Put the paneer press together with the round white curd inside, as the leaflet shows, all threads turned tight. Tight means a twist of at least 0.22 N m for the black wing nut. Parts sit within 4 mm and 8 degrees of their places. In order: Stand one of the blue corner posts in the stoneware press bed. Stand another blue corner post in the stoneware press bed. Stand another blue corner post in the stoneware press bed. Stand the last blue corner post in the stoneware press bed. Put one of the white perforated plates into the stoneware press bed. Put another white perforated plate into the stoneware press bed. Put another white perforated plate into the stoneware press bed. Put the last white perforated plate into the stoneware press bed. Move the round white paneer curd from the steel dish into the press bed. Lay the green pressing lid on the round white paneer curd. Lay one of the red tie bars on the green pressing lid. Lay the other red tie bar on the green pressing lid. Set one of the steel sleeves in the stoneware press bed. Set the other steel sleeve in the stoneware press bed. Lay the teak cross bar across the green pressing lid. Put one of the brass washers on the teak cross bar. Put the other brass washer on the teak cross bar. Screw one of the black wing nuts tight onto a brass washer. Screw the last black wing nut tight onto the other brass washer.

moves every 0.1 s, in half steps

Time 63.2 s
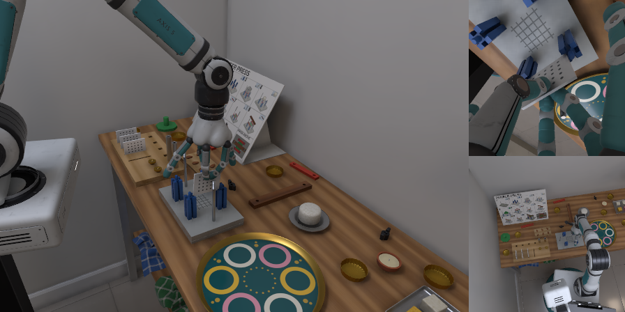C529 R485611429495600494550498414003t500493646i589471645m506508647r494508646l405470643e416486399

R493508495505500493500
R490508494506500490500
R490506492506502490500
R493504495505500493500
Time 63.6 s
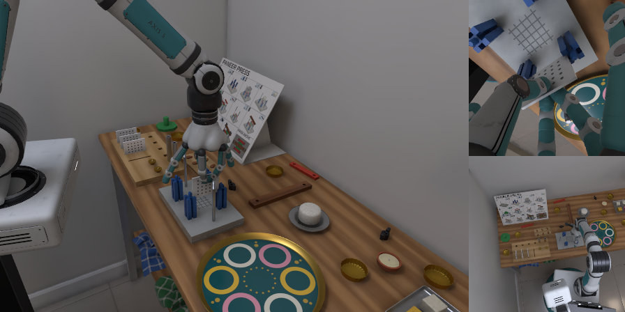C529 R484613428501600498550498413003t500493646i589471646m506508647r493508647l407470644e413485397

hold
R499498497500500500500
hold
R499502497
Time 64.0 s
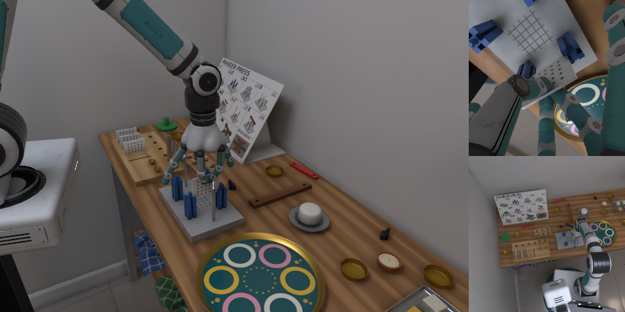C529 R484614428502600499550498413003t500493646i589471646m506508647r493508647l407470644e412484397

R499514497
R499528497
R501542498
R499550497
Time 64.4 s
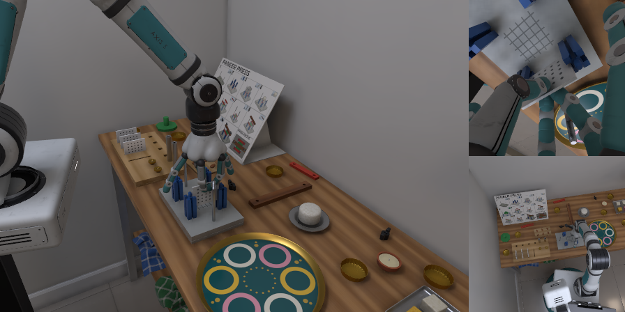C529 R484621428502600499550498413003t500493646i589471646m506508647r493508647l407470644e416486399

R499542497
R499528497t499510494m492490493r507494495
R499514497t499510494
Rt499510494
